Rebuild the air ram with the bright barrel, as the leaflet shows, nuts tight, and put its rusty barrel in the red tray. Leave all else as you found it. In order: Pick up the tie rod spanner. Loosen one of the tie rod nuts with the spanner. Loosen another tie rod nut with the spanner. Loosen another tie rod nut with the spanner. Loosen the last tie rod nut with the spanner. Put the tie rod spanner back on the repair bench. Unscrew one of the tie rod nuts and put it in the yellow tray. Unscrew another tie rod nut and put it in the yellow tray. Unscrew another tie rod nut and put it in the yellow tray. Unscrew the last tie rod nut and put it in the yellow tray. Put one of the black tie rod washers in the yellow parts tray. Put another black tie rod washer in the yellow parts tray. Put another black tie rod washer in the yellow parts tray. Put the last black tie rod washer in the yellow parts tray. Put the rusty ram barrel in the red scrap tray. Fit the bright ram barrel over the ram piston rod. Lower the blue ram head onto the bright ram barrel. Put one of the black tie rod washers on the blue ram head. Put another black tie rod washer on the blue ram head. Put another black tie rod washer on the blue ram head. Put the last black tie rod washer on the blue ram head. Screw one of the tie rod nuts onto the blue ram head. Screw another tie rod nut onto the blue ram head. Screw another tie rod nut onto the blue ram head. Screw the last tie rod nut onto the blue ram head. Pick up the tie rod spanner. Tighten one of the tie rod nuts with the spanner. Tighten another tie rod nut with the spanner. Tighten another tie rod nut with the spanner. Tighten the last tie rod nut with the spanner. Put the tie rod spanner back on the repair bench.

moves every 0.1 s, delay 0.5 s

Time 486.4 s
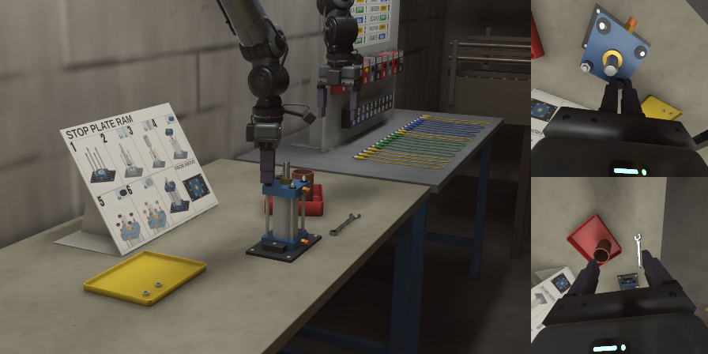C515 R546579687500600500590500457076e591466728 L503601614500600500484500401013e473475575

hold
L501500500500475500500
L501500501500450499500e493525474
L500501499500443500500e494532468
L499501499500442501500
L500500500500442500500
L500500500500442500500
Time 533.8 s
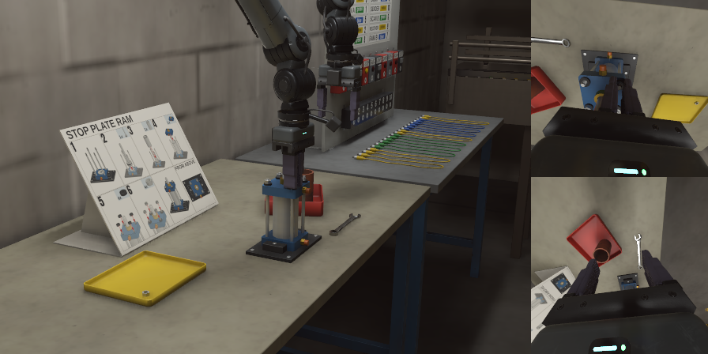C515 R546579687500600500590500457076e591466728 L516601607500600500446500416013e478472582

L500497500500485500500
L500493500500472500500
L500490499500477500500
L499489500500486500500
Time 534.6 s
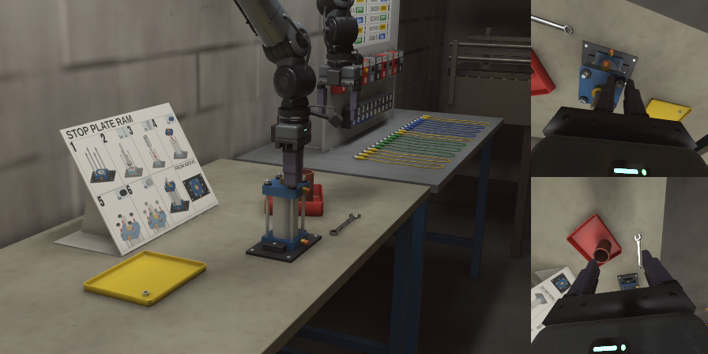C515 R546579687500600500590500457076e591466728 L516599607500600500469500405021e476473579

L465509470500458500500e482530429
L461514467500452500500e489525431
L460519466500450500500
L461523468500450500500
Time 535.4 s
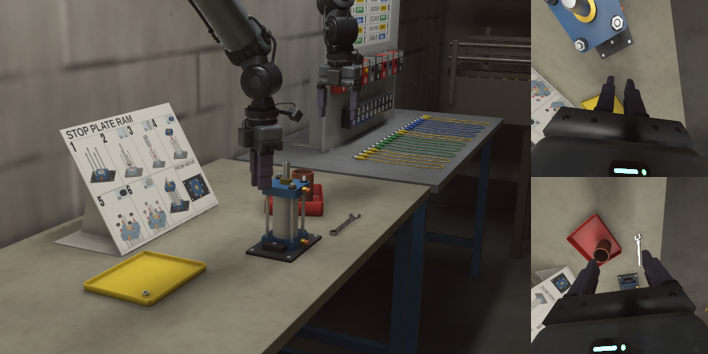C515 R546579687500600500590500457076e591466728 L497599592500600500555500416021e465481547

L462524469500450500500
L462524468500450501500
L462523469500450501500
L462523468500450501500
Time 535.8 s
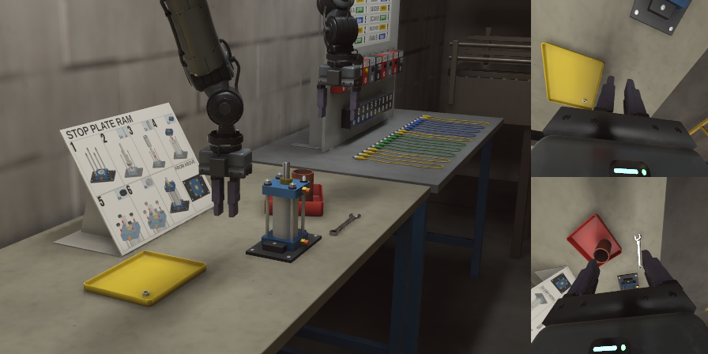C515 R546579687500600500590500457076e591466728 L480610577500600500598500480021e467488526

L465522471500453501500
L470519474500459500500
L478514482501471500500
L486509490500483501500
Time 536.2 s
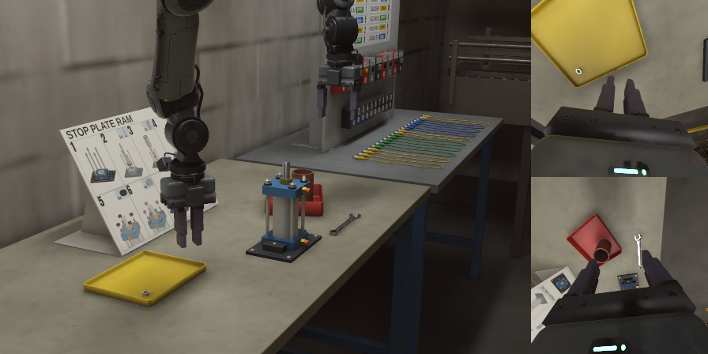C515 R546579687500600500590500457076e591466728 L464620563500600499584500555021e472494515

L494505496500492501500
hold
hold
hold
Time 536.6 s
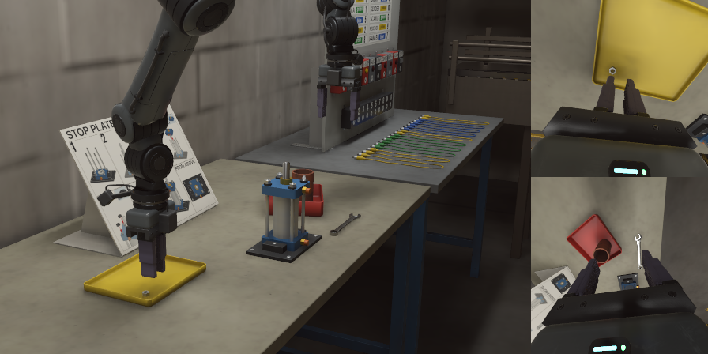C515 R546579687500600500590500457076e591466728 L449629550501600500531500595021e476501512

L500508500
L500515499500501500500
L501516500
L500513500500501500500
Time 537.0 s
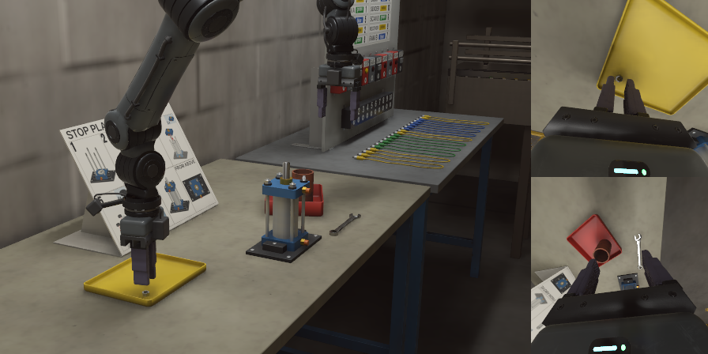C515 R546579687500600500590500457076e591466728 L447631549500600500521500598021e478503513

L500507500
hold
hold
L500500500500500500488
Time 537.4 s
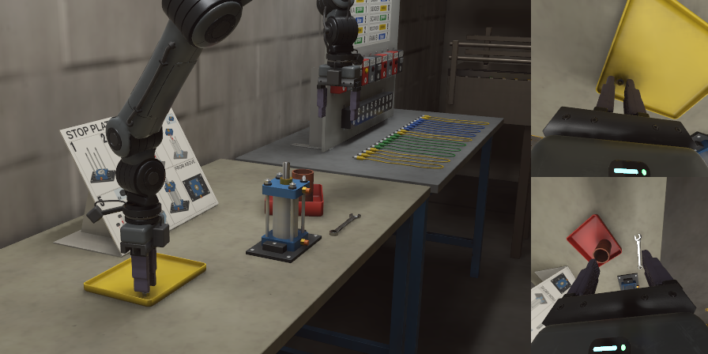C515 R546579687500600500590500457076e591466728 L447635548500600500522500598021e479506516

hold
hold
hold
hold
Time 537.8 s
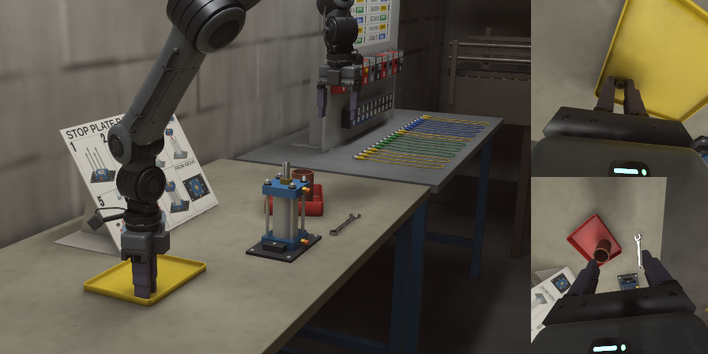C515 R546579687500600500590500457076e591466728 L447638548500600500522500597021e480508519

hold
L500500500500500500496
hold
hold
L500488501
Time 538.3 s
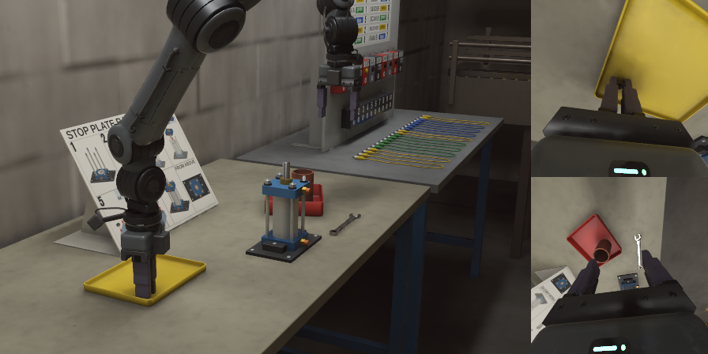C515 R546579687500600500590500457076e591466728 L447638548500600500522500597013e480508519

L501477502500498500500
L505477505500493500500
L514481512500487500500e496490488
L524480522500478500500
L530476529500469500500
L536475533499464499500
L538474536500462499500
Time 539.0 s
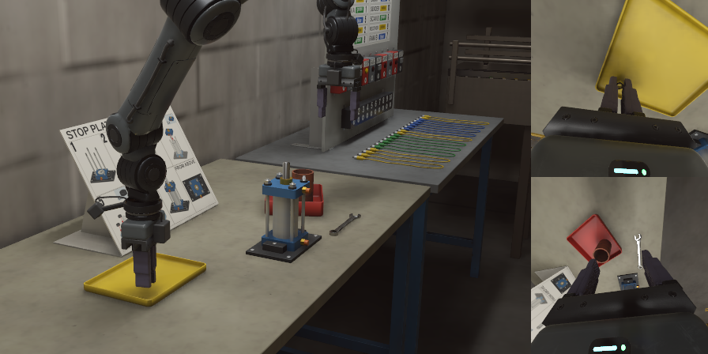C515 R546579687500600500590500457076e591466728 L447632549500600500519500598013e478505514

L539473537500462500500
L539473535500462500500
L538473536500461499500
L539473537500461499500e503513521
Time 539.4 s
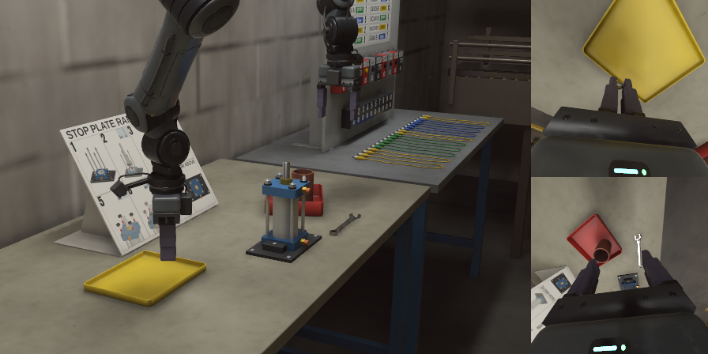C515 R546579687500600500590500457076e591466728 L458622560500600500481500598013e478502508

L539473537499461500500
L539474536499462500500
L537475534500464499500
L534475534500465499500e495500540
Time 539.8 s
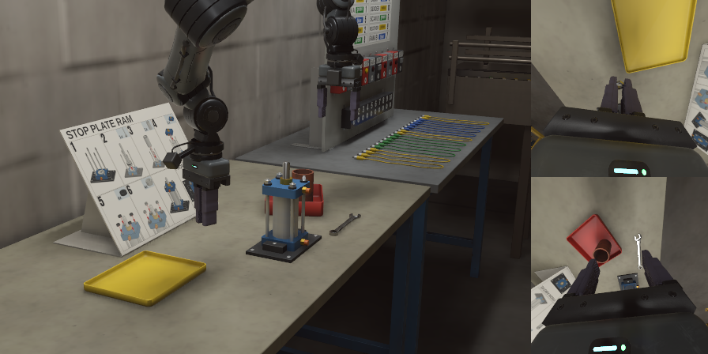C515 R546579687500600500590500457076e591466728 L475609576499600500430499571013e481505508

L535477534500464499500e483484549
L536479535500463500500e481476556
L539484535499463499500e489476561
L540490536499463499500e498478562
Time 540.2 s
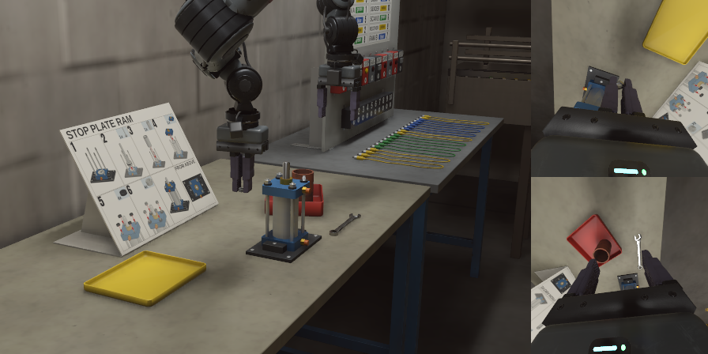C515 R546579687500600500590500457076e591466728 L492597592499600500402499521013e483512519

L534497532500468500500e504482554
L526503525500476500500e508490539
L516513515500484499500e510502521
L509524508500492499500e510510507
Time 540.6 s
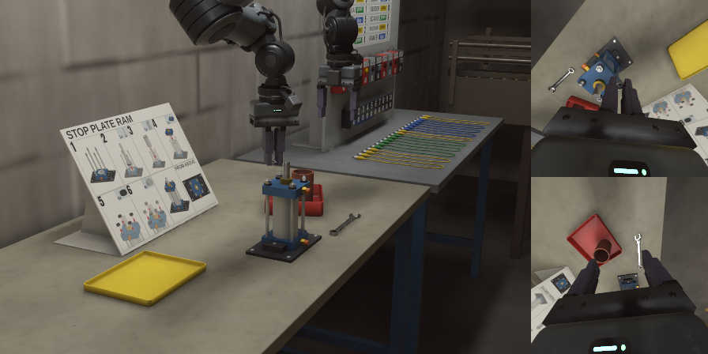C515 R546579687500600500590500457076e591466728 L508587607499600500406500467013e478507539

L504525502501494500500
L500517501501492500500
L499510500500485500500
L500506500500477500500e508515492
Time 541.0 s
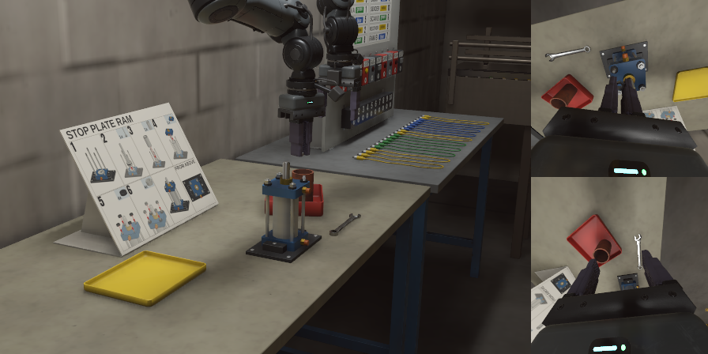C515 R546579687500600500590500457076e591466728 L521587620500600499428500430013e479500563

L500503500500480500500e511519488
L500501499500491500500
hold
hold
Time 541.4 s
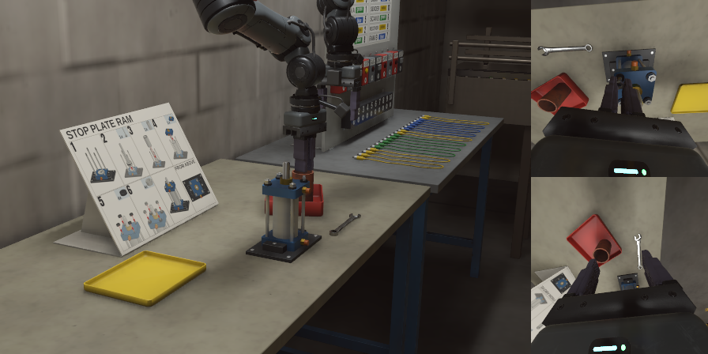C515 R546579687500600500590500457076e591466728 L523596621500600500438500422013e483504564

hold
L500502500
L500505500500500501500
L501506500
